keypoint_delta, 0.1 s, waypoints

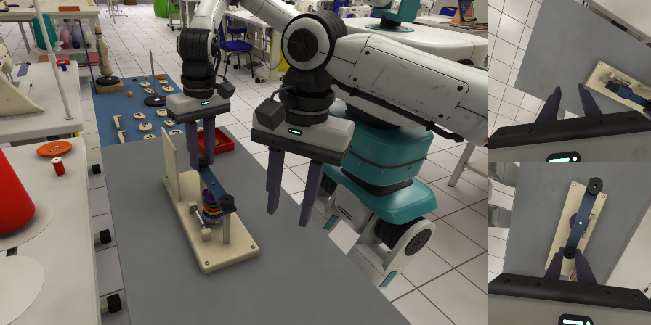R -85 386 604, 0 100 -1, -80 -1 -60, 28. L 84 326 371, 0 100 -1, -87 0 49, 44. Base. Camera 532, 2 54 84, 100 -4 0

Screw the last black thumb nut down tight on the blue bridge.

R500500499518501496484501507 L498500500502499500502499500 B500500500
